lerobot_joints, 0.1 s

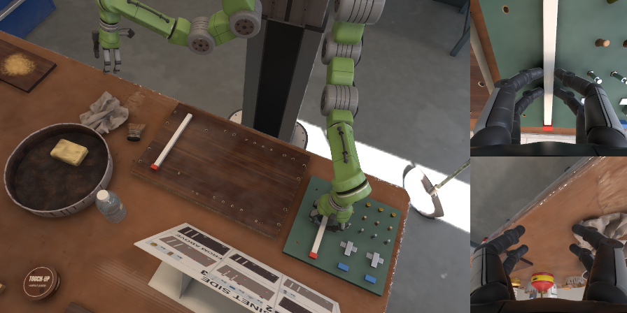R joints 78 -30 74 74 57 -128 -75, 216 -595 95, 24 -24 -94, 68 73 -1, 72, tips 18 -44 146, 18 44 146, -18 44 146, -18 -44 146. L joints 12 2 58 46 51 -135 -59, 542 294 34, 0 0 -100, 13 99 0, 15, tips 18 15 146, 18 -16 146, -18 -16 146, -18 16 146. Torso joints 650. Base. Camera 983 112 1064, -48 -12 -87, -30 95 3
{"right_j1.pos": 77.8, "right_j2.pos": -29.6, "right_j3.pos": 74.2, "right_j4.pos": 74.4, "right_j5.pos": 56.6, "right_j6.pos": -127.6, "right_j7.pos": -75.5, "right_grip.pos": 57, "right_thumb_x.pos": 18.1, "right_thumb_y.pos": -43.9, "right_thumb_z.pos": 146.4, "right_index_x.pos": 18.4, "right_index_y.pos": 44.0, "right_index_z.pos": 146.1, "right_middle_x.pos": -18.4, "right_middle_y.pos": 43.6, "right_middle_z.pos": 146.1, "right_ring_x.pos": -18.4, "right_ring_y.pos": -44.0, "right_ring_z.pos": 146.0, "left_j1.pos": 12.0, "left_j2.pos": 1.6, "left_j3.pos": 58.4, "left_j4.pos": 46.3, "left_j5.pos": 50.6, "left_j6.pos": -135.0, "left_j7.pos": -58.7, "left_grip.pos": 12, "left_thumb_x.pos": 18.4, "left_thumb_y.pos": 15.3, "left_thumb_z.pos": 146.2, "left_index_x.pos": 18.4, "left_index_y.pos": -15.8, "left_index_z.pos": 146.4, "left_middle_x.pos": -18.4, "left_middle_y.pos": -15.7, "left_middle_z.pos": 146.1, "left_ring_x.pos": -18.4, "left_ring_y.pos": 16.4, "left_ring_z.pos": 146.1, "t1.pos": 649.9, "forward.pos": 0.0, "left.pos": 0.0, "turn_left.pos": 0.0}

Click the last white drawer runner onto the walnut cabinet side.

{"right_j1.pos": 77.8, "right_j2.pos": -29.6, "right_j3.pos": 74.2, "right_j4.pos": 74.4, "right_j5.pos": 56.6, "right_j6.pos": -127.6, "right_j7.pos": -75.5, "right_grip.pos": 58, "right_thumb_x.pos": 18.2, "right_thumb_y.pos": -44.4, "right_thumb_z.pos": 146.4, "right_index_x.pos": 18.4, "right_index_y.pos": 44.3, "right_index_z.pos": 146.1, "right_middle_x.pos": -18.4, "right_middle_y.pos": 44.0, "right_middle_z.pos": 146.1, "right_ring_x.pos": -18.4, "right_ring_y.pos": -44.4, "right_ring_z.pos": 146.0, "left_j1.pos": 12.0, "left_j2.pos": 1.6, "left_j3.pos": 58.4, "left_j4.pos": 46.3, "left_j5.pos": 50.6, "left_j6.pos": -135.0, "left_j7.pos": -58.7, "left_grip.pos": 10, "left_thumb_x.pos": 18.4, "left_thumb_y.pos": 13.1, "left_thumb_z.pos": 145.5, "left_index_x.pos": 18.4, "left_index_y.pos": -12.1, "left_index_z.pos": 145.2, "left_middle_x.pos": -18.4, "left_middle_y.pos": -11.7, "left_middle_z.pos": 146.1, "left_ring_x.pos": -18.4, "left_ring_y.pos": 10.4, "left_ring_z.pos": 145.3, "t1.pos": 650.0, "forward.pos": 0.0, "left.pos": 0.0, "turn_left.pos": 0.0}
